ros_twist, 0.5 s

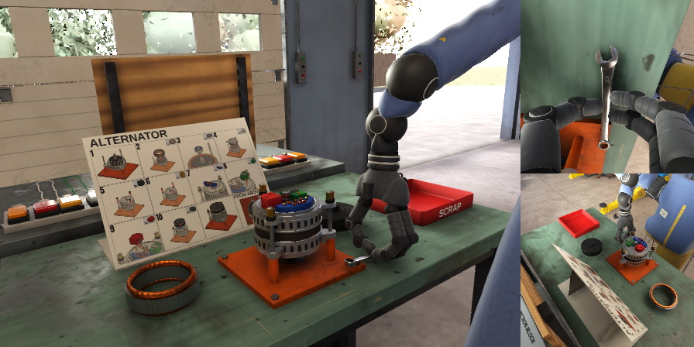R 468 -56 832, -6 12 -99, -99 -17 4, 7, tips 0 -17 158, 15 13 160, -15 13 160. Base. Camera -76 459 1207, 87 -42 -26, -45 -89 -6

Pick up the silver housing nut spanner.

twist: {linear: {x: 0.001, y: 0.000, z: -0.013}, angular: {x: 0.00, y: 0.00, z: 0.02}}
gripper: {position: 0.025}
thumb: {thumb_x: 0.000, thumb_y: -0.012, thumb_z: 0.000}
index: {index_x: 0.000, index_y: 0.017, index_z: 0.000}
middle: {middle_x: 0.000, middle_y: 0.018, middle_z: 0.000}
cmd_vel: {linear: {x: 0.000, y: 0.000}, angular: {z: 0.000}}
